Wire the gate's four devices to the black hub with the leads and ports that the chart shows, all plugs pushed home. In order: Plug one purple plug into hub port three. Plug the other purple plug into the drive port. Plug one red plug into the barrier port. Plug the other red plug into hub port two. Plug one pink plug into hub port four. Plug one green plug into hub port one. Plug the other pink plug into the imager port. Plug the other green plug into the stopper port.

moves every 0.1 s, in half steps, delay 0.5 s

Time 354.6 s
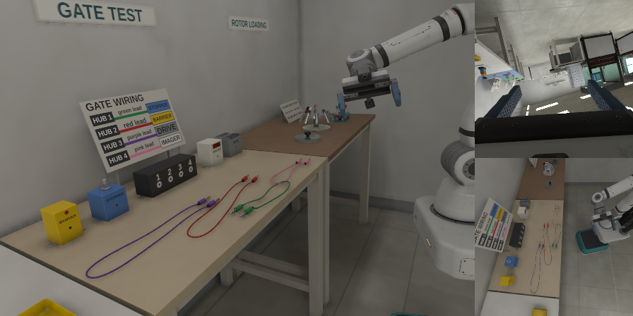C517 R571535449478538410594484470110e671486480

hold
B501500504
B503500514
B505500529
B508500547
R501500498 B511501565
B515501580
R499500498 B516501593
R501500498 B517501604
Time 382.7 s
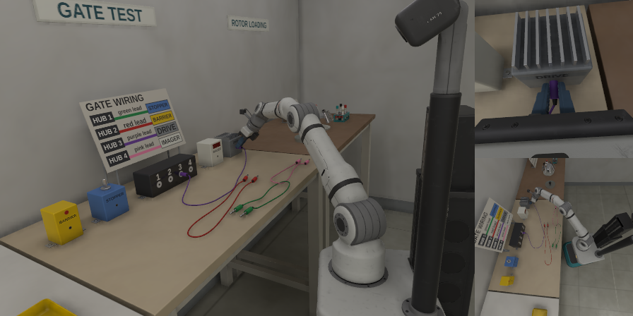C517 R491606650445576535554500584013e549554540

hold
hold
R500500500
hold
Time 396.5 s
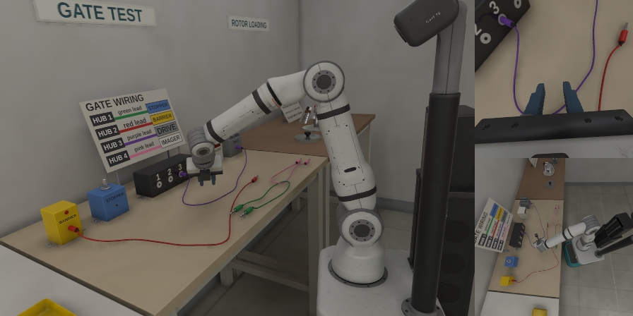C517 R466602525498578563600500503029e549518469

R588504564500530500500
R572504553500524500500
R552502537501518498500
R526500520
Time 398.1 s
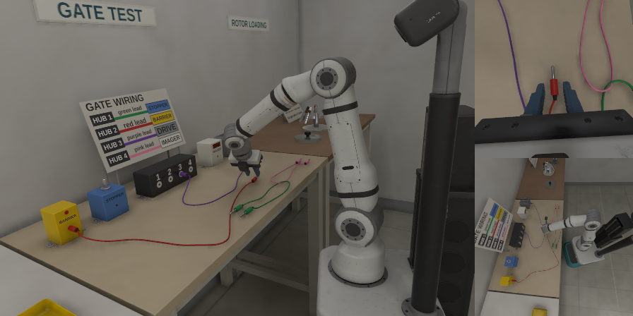C517 R505611555526578557592499460029e556517475

R500500500500500500470
hold
hold
hold
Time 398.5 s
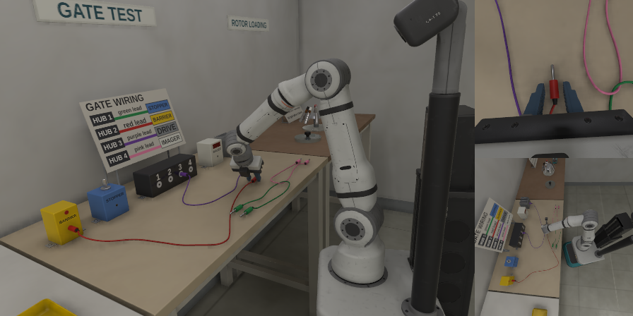C517 R505614556525578557592499460029e554517477

hold
hold
hold
hold
R496472499
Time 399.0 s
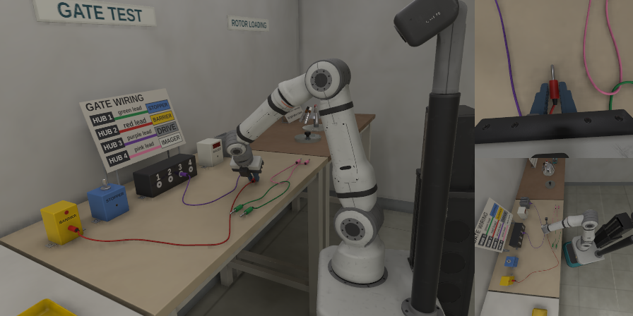C517 R505614556525578557592499460014e554517477

R488446497500498500500
R473434492499488502500
R461446489498478501500
R452466486498468499500
R448488485498464499500
R444500486498462499500
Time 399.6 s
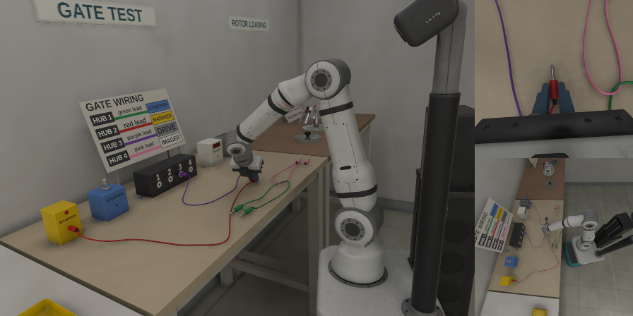C517 R505611556525578557592499460013e556517475

R446500487498462501500
R446498485498460501500
R445498482498460501500
R444500484498462501500
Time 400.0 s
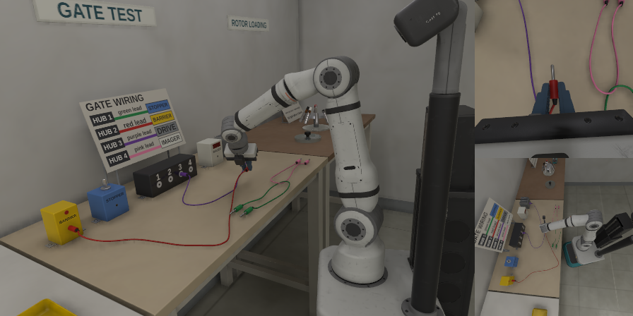C517 R498602554517579559596499473013e559516473

R444500484499462502500
R447500483499462502500
R447498481500462500500
R445498482500462500500
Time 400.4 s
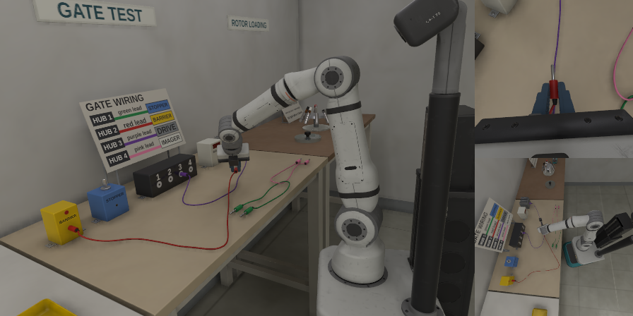C517 R487602551501580560600498500013e559516472

R445500482499462502500
R447500483499462502500
R447498483499460502500
R447498483501460502500
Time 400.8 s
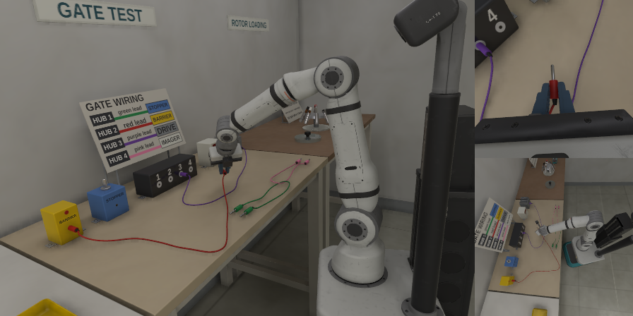C517 R475602548485581557596499527013e558516472

R447498483501462502500
R447498481501462502500
R445500482501462502500
R442510492501468502500
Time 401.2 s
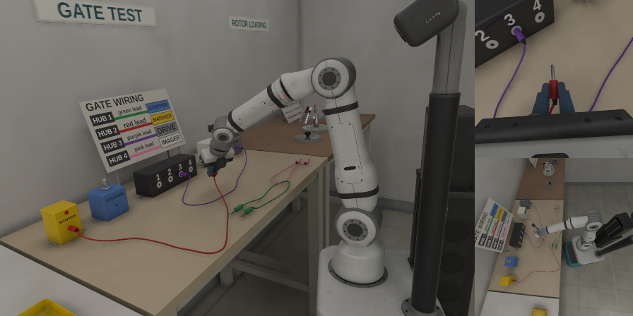C517 R463602544469581550584499554013e556517473

R438518506502474501500
R446524516
R460522518500494500500
R478514512
